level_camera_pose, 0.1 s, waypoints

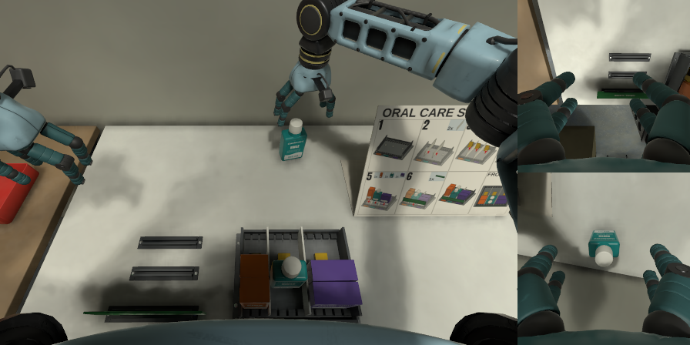R 109 421 447, 0 100 0, -97 0 -24, 108, tips 19 -62 131, 19 62 132, -19 61 131, -19 -60 131. L -331 329 219, 0 100 0, 100 0 0, 67, tips 19 41 131, 19 -41 131, -19 -43 131, -19 43 131. Base. Head 0 57. Camera 1482, 0 84 54, 100 0 0
R527605362500600500403500476108t500500500i500500500m500500500r500500500 L417582305500600500600500500067t500500500i500500500m500500500r500500500 B500500500 E500500

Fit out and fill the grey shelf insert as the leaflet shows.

R528605362500600500403500476108r500501500 L417582304500600500600500500066i500499500 B514502500
